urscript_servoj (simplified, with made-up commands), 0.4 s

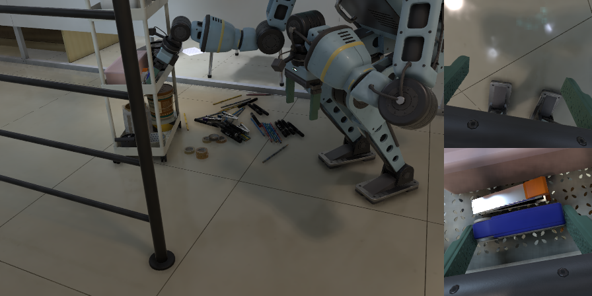R joints 54 11 18 94 0 -69 8, 613 -490 311, 50 -32 -81, -44 -89 7, 98. L joints 65 27 -64 135 31 -115 78, 336 99 363, 0 0 -100, 0 -100 0, 110. Torso joints 23. Camera 866 964 812, -29 -82 -49, -93 35 -4
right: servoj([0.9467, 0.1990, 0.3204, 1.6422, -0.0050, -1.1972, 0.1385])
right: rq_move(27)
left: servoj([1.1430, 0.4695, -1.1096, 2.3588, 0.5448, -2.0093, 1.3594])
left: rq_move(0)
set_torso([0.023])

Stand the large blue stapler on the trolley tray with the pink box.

right: servoj([0.9449, 0.1978, 0.3198, 1.6368, -0.0059, -1.1885, 0.1392])
right: rq_move(0)
